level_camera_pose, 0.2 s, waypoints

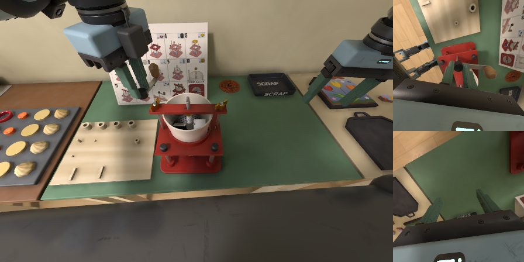R 326 228 248, 1 100 0, -99 1 11, 81. L -125 186 235, 1 100 -1, 40 1 92, 21. Base. Head -4 56. Camera 452, 0 83 55, 100 0 0
R582557312501600500401501511081 L469547309501600499540501592021 B500500500 E500500

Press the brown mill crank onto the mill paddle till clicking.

L476541307500600499569500573000 E500499
